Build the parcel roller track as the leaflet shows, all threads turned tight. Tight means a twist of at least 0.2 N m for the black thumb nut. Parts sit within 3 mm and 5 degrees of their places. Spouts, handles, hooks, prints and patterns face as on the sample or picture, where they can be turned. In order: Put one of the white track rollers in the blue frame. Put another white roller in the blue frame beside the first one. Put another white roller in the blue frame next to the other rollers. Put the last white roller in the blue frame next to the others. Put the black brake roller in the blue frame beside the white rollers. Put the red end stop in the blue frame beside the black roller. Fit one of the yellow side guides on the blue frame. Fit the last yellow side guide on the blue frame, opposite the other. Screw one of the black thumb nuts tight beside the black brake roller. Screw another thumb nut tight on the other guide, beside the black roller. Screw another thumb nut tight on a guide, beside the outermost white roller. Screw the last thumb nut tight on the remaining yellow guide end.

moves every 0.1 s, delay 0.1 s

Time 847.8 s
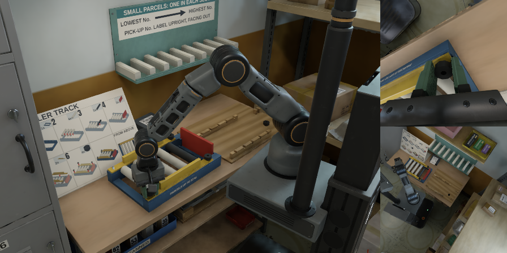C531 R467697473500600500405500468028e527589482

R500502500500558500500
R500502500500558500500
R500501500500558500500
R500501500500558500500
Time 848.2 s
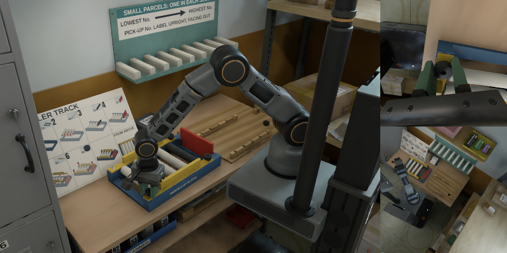C531 R467697473500600500412500547028e527589482

R500501500500558500500
R500501500500558500500
R500501500500557500500
R500501500500557500500
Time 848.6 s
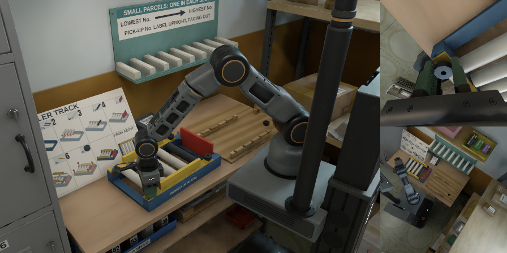C531 R467697473500600500475500597028e527589483

R500501500500558500500
R500501500500558500500
R500501500500557500500
R500501500500557500500
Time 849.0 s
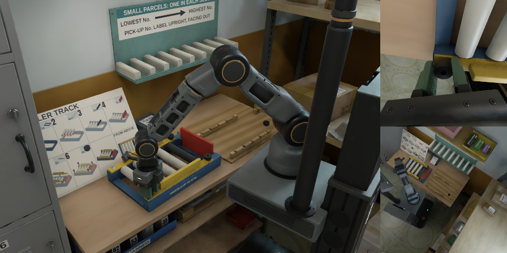C531 R467697473500600500554500584028e527588483

R500501500500557500500
R500501500500558500500
R500501500500558500500
R500501500500557500500
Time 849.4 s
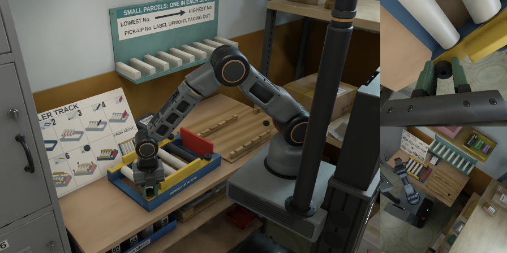C531 R467697473499600500598501518028e527588483

R500501500500557500500
R500501500500558500500
R500500500500558500500
R500500500500555500510
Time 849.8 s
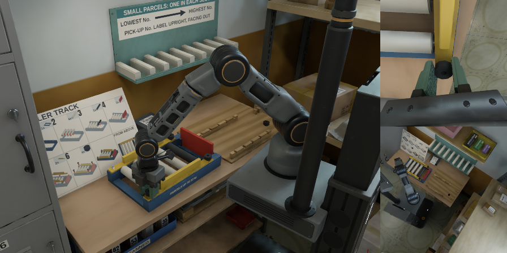C531 R467697473499600500580501440028e527588482

R500500500500541500508
R500500500500525500500
R500500500500512500500
hold
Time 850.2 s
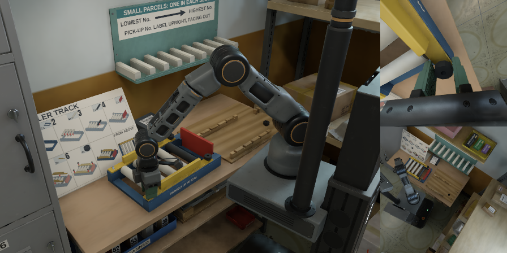C531 R467697473499600500539501408035e527589482

hold
hold
hold
R500500500500478500500
R500500500500456500500
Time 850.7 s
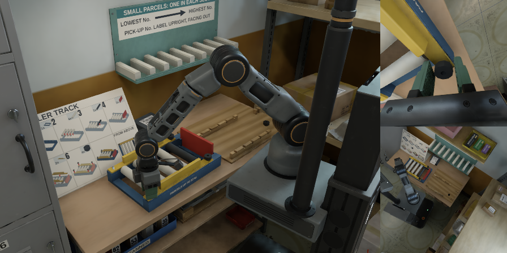C531 R467697473499600500540501409036e527589482

R500500500500446500500
R500500501500446500500
R500500501500445500500
R500500500500445500500
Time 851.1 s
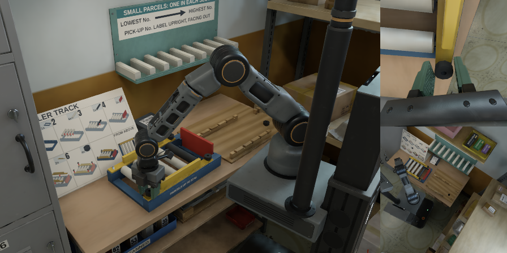C531 R467697473499600500592501462036e527589482

R501500500500446500500
R501500500500446500500
R500500500500445500500
R500500500500445500500
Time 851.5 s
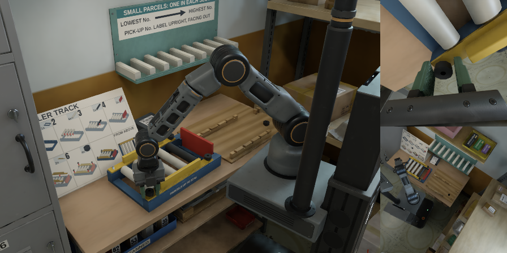C531 R467697473499600500592501538036e527588483

R500500500500446499500
R500499500500446500500
R500500500500445500500
R500500500500445500500
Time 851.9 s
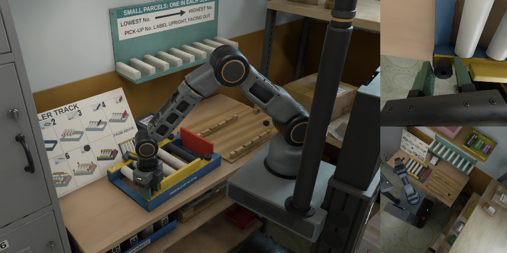C531 R467697473499600500538500592036e527588483

R500500500500445500500
R500500500500446500500
R500500500500446500500
R500500500500445500500
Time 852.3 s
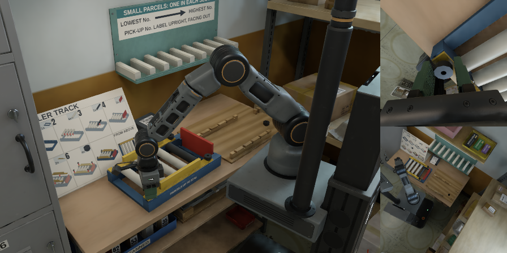C531 R467697473500600500461500592036e527588483

R500499500500445500500
R500499501500446500500
R500500500500446500500
R500500500500448500493
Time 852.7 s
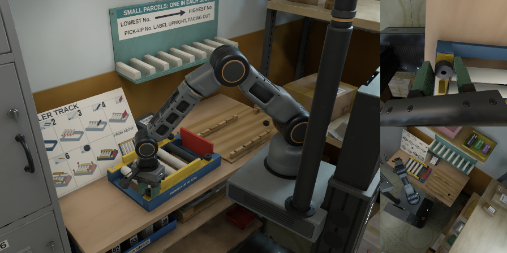C531 R467697473500600500407500538036e527589483

R500500500500460501500
R500500500500475501500
R500500500500488500493
R500500500500496500493
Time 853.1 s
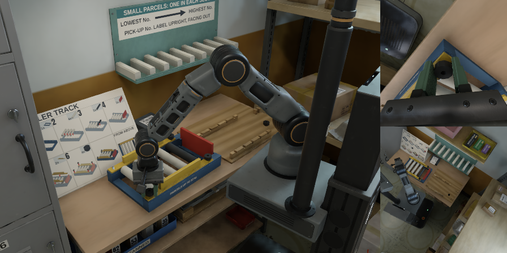C531 R467697473499600500401499488029e527588483

R500500500500500500500
R500500500500501500493
hold
hold
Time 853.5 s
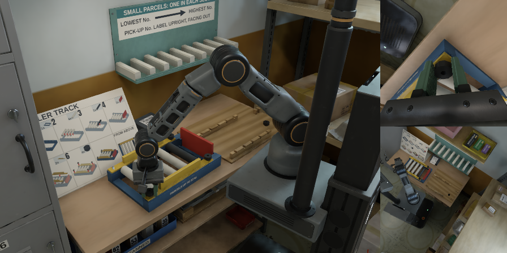C531 R467697473499600500401499487028e527588482

R500500500500522500500
R500500500500544500500
R500500500500554500500
R500500500500554500500
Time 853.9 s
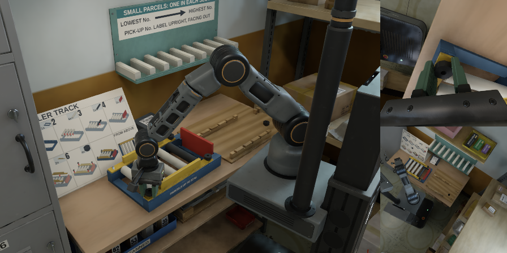C531 R467697473499600500404499527028e527588482

R500500500500555500500
R500500500500555500500
R500500500500555500500
R500500500500555500500
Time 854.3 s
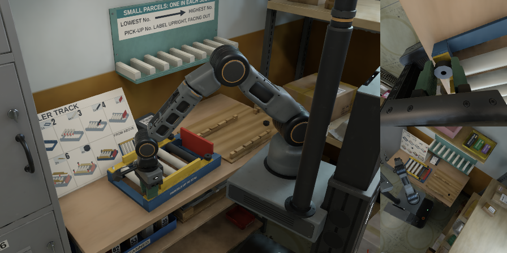C531 R467697473500600500451499587028e527589482

R500500500500554500500
R500500500500554500500
R500500500500555500500
R500500500500555500500
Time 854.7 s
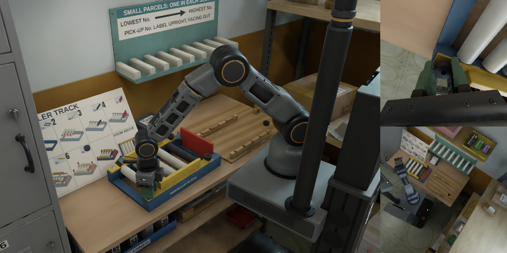C531 R467697473500600500527500596028e527589482

R500500500500555500500
R500500500500555500500
R500500500500555500500
R500500500500555500500
